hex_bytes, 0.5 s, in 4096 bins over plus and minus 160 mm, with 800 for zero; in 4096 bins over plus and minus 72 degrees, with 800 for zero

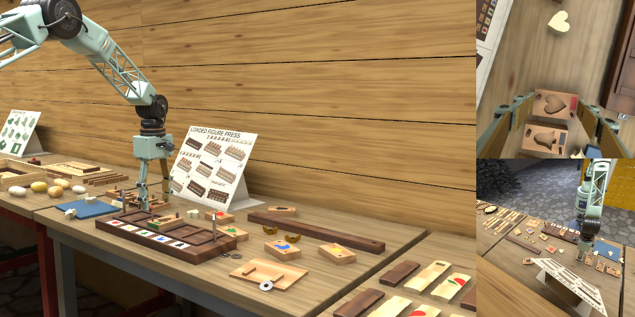R -297 435 1603, 0 100 0, -60 0 -80, 91. Base. Camera 1306, 0 17 98, 100 1 0

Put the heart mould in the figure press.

81C8395428008008008A0800800800
